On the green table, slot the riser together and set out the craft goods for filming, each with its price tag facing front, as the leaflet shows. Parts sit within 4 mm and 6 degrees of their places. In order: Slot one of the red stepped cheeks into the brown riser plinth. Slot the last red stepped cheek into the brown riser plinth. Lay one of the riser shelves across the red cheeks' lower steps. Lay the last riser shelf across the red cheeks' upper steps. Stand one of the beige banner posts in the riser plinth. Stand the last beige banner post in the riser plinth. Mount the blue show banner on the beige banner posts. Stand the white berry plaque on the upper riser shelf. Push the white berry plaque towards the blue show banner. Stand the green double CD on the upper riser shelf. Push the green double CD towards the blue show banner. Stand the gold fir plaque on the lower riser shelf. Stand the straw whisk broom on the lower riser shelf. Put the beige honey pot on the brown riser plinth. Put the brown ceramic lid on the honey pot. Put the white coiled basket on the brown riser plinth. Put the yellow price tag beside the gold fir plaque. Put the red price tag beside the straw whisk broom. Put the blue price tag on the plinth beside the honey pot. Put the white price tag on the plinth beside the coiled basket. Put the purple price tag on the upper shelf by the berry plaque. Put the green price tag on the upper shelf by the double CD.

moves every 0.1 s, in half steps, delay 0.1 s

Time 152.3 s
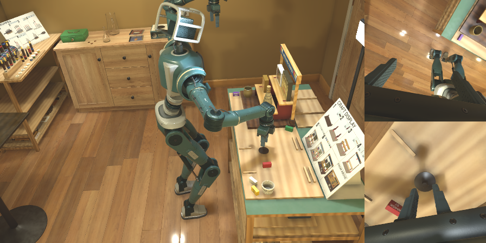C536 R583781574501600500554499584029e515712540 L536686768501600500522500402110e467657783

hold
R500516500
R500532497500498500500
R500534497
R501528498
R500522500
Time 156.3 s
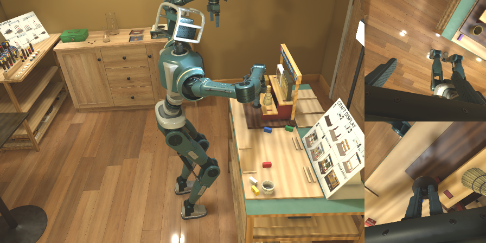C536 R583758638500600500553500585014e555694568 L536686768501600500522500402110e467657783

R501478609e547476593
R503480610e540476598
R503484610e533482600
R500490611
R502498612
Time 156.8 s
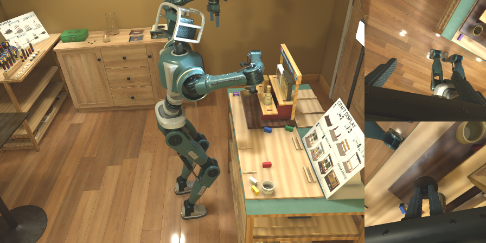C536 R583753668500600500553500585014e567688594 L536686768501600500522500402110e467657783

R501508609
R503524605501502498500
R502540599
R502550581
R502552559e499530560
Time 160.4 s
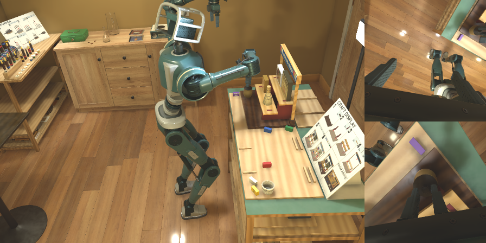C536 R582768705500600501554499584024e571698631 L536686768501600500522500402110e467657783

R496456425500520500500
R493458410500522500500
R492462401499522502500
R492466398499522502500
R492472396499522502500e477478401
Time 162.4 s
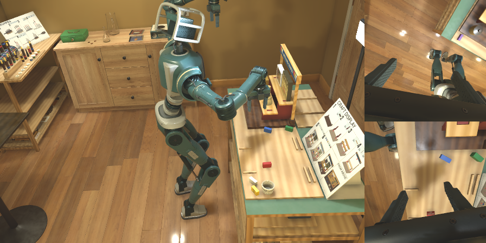C536 R577746601500600501599499514073e527703545 L536686768501600500522500402110e467657783

R496508400500526500500
R495510398500526500500
R494512400499526502500
R495514401497526500500e457534495
R495516401497528500500e463534497
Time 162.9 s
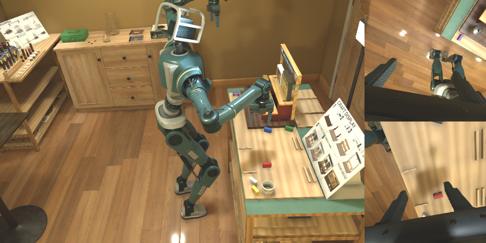C536 R575749574500600501599500489073e510714539 L536686768501600500522500402110e467657783

R495518401498528499500
R495522401500528500500
R497526402500526500500
R498528404497526500500
R497530402497528500500e489512501
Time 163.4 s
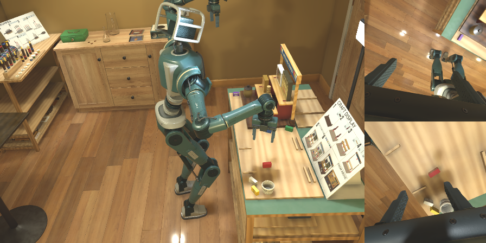C536 R574754547501600501593500464073e502720539 L536686768501600500522500402110e467657783

R495532404498528499500
R496536407498528499500
R496542410500528500500
R498548414500526500500
R498552422498526499500e516498500
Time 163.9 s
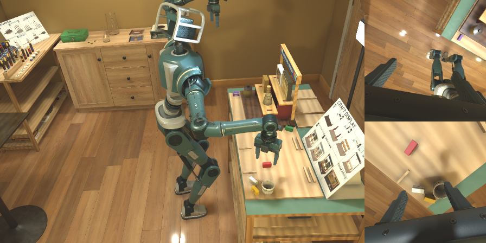C536 R573764521501600501581500441073e500721539 L536686768501600500522500402110e467657783

R499554431497524500500
R501548453498518499500
R501538474498512499500
R502522491498508499500
hold
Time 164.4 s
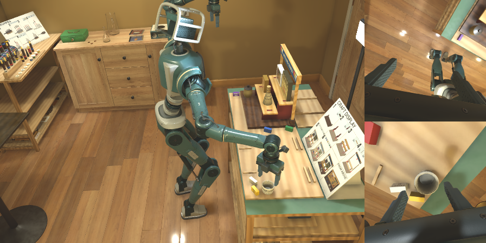C536 R572777505501600500568500427073e504719539 L536686768501600500522500402110e467657783

hold
hold
R500520500500498500500
R501538498
R501542498
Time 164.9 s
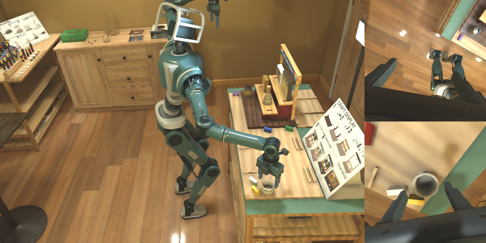C536 R573780505501600500568499426073e505719539 L536686768501600500522500402110e467657783

R502534501e508486499
R500526500e508486499
R498520499e506492500
R500510500
hold
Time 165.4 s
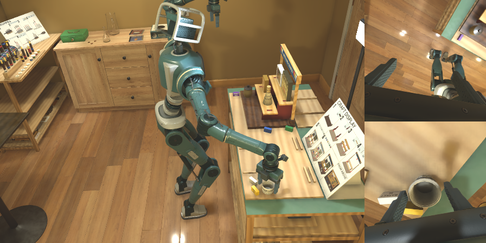C536 R573788505501600500568499427073e507717539 L536686768501600500522500402110e467657783

hold
R500500500500500500481
hold
hold
hold
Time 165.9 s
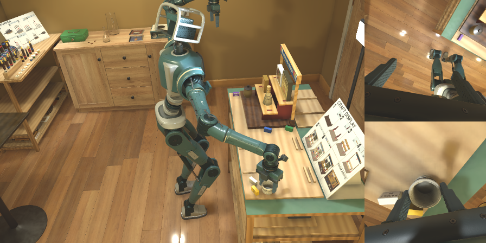C536 R573788505501600500568499427057e507717539 L536686768501600500522500402110e467657783

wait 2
R502478504500502500496
R502454513500504500500
R503442534500506500500
R502440559500510500500
R504446582499514502500
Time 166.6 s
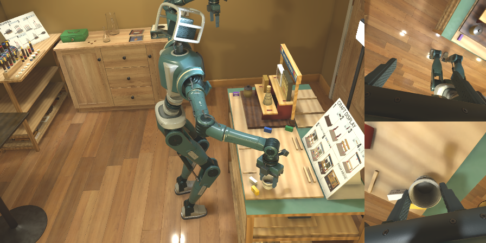C536 R573780508501600500566499425057e504717539 L536686768501600500522500402110e467657783

R506454595500516500500e479512500
R506462600502516501500e489510501
R505468605502516501500e494504500
R504474606502518501500e500500500
R505476605503520500500e506498500
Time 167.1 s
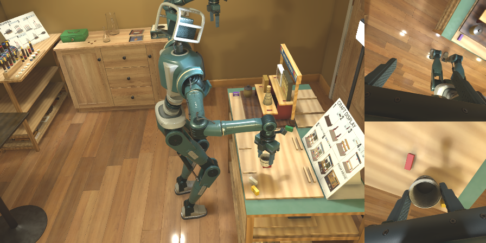C536 R574768533501600499555499416057e498720539 L536686768501600500522500402110e467657783

R505478605503520500500e518492500
R504482606502520501500e526492501
R504482606502520501500
R505484605502522501500
R505486605502522501500
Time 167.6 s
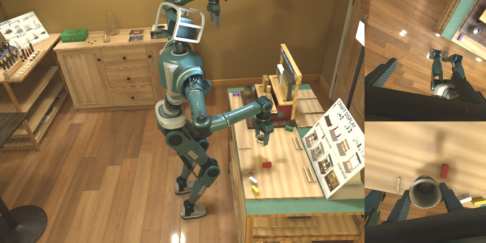C536 R575762562501600499538499408057e503718539 L536686768501600500522500402110e467657783

R507488603500524500500
R507490603501524498500
R505492605503524500500
R505494602502526501500
R506496600500526500500
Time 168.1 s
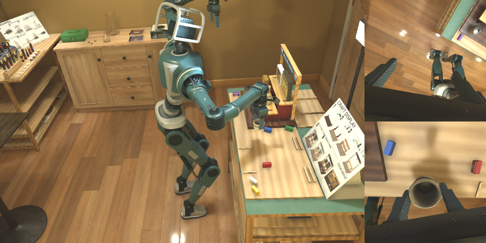C536 R577760590501600500518500402057e518710541 L536686768501600500522500402110e467657783

R506498600501528498500e575462535
R505502599501528498500e577460545
R506504597500528500500
R506508597502528501500
R507512596503528500500
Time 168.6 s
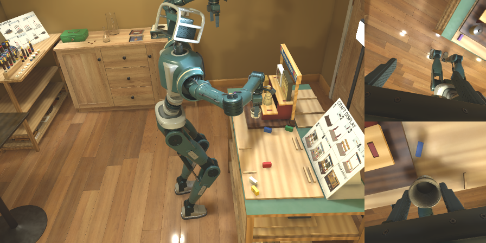C536 R578760618501600500493500400057e540700552 L536686768501600500522500402110e467657783

R507518596501530498500
R507524593500530500500e568482577
R509530592500530500500
R510538587501530498500
R509544582501528498500
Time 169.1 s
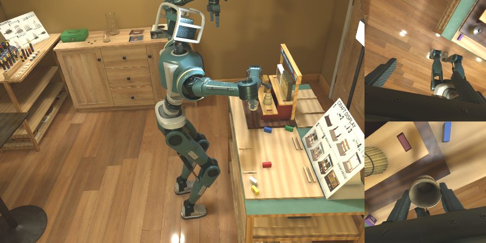C536 R579765643500600500466500406057e559695572 L536686768501600500522500402110e467657783

R508548567503524500500
R507550551501520498500
R505544528500514500500
R504532511500508500500
R502518501
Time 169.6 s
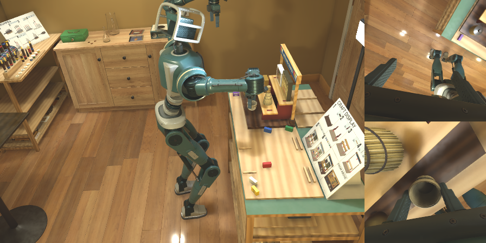C536 R581778660501600500447501415057e568700588 L536686768501600500522500402110e467657783

R500506500
hold
hold
R500510500
R500520500
R500522500
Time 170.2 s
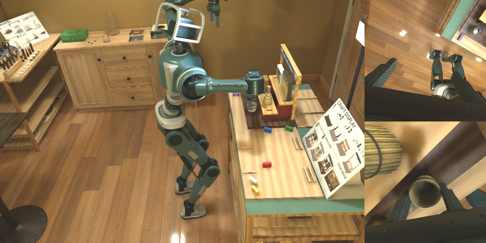C536 R581781660501600501446501416057e569702589 L536686768501600500522500402110e467657783

R501516498500500500511
hold
R500502500
R500500500
Re500492503
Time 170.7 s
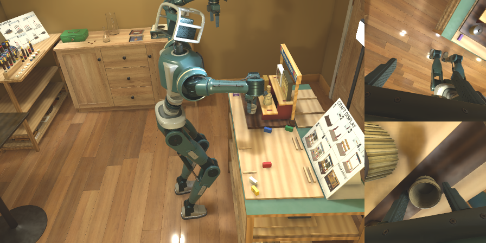C536 R581785660501600501446501416068e569703589 L536686768501600500522500402110e467657783

hold
hold
hold
R503498503
R507498504500500500486
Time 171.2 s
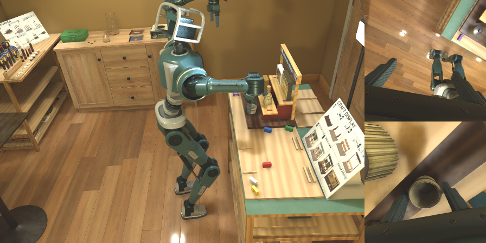C536 R581784660501600501446501416068e569702590 L536686768501600500522500402110e467657783

R506498502
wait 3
R500500500500500500496
hold
hold
R500496500
R499492502
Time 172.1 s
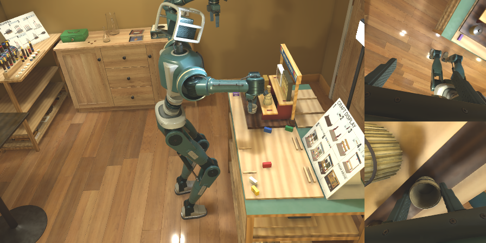C536 R582784661501600501446501416057e569702590 L536686768501600500522500402110e467657783

R497494503
R496498502501498498500
R496500502
hold
hold
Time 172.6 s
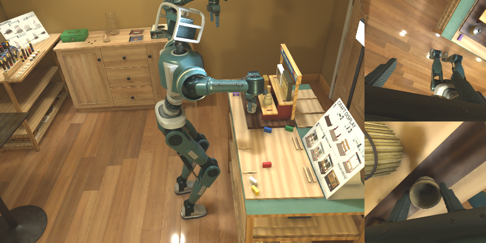C536 R581783661501600501447502415057e569702590 L536686768501600500522500402110e467657783

R503502500
R503506500497502500500
R500508500
R498506499500500500511
hold
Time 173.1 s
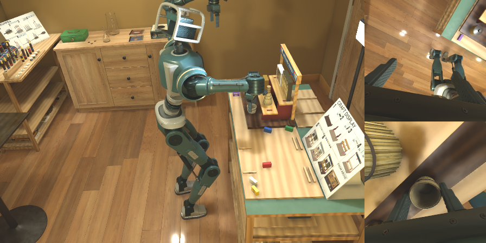C536 R582784661501600500446501416057e569702591 L536686768501600500522500402110e467657783

R500502500
hold
hold
hold
R500480500
R500458497500498500500
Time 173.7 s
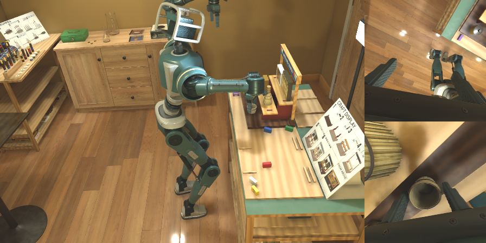C536 R582784661501600501446501416068e569703591 L536686768501600500522500402110e467657783

R497446485500488500500
R495444466500474500500
R490444438500460500500
R484444410499450502500
R482452392499446502500
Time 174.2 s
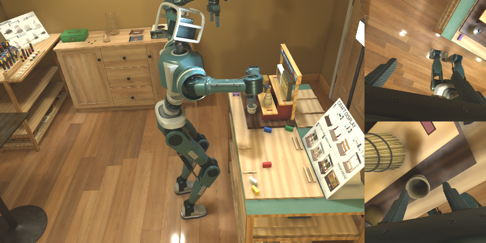C536 R581771654502600501462501407068e564697581 L536686768501600500522500402110e467657783

R481460387500446500464e420502397
R481468384500446500500e412510406
R479474382499448502500
R481480381497448500500
R482486379497448500500
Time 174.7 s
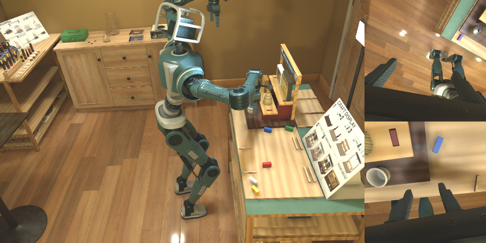C536 R576760623501600501511501401047e542699554 L536686768501600500522500402110e467657783

R482490377499448502500
R480492375499448502500
R482496377497448500500
R482498377497446500500
R482502377499448502500e413548488
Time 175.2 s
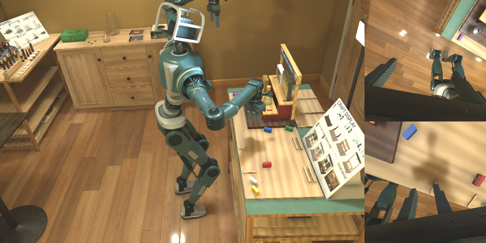C536 R571757590501600501556500417032e514712540 L536686768501600500522500402110e467657783

R482506377500448500500e422548496
R482510377498448499500e435540502
R480514375497448500500e445520503
R480518375497448500500e451504502
R483520375497448500500e463500503
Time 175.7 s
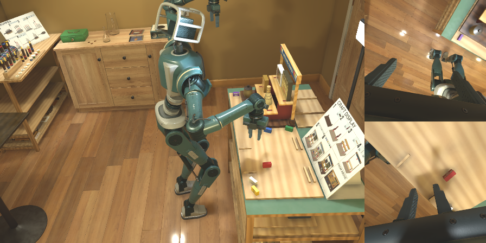C536 R566759557501600501589499454032e494723539 L536686768501600500522500402110e467657783

R483524375497448500500e476504503
R482530379499448502500e487504502
R482538382497446500500
R484544384498446499500
R484552392498448499500
